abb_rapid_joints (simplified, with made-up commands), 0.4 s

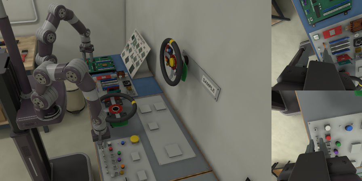R joints 31 18 44 107 1 10 -123, 312 -339 919, 1 0 -100, 100 2 1, 20. L joints 37 13 18 112 0 37 23, 333 392 1063, 1 0 -100, 87 -50 1, 46. Torso joints 785. Base. Camera 247 -1178 1951, 23 76 -61, 96 -28 2
T_ROB_R: MoveAbsJ [31.1,18.1,44.4,106.8,1.4,10.4,-123.5], v10, fine, tool0;
T_ROB_R: g_MoveTo 20.3;
T_ROB_L: MoveAbsJ [36.8,13.2,17.5,112.2,0.3,36.5,22.9], v10, fine, tool0;
T_ROB_L: g_MoveTo 46.3;
Set_torso [785.3];
Set_base [0.0,0.0,0.0];

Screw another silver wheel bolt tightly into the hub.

T_ROB_R: MoveAbsJ [31.0,20.5,45.4,105.1,1.7,8.6,-123.7], v40, fine, tool0;
Set_base [0.2,-0.2,0.0];
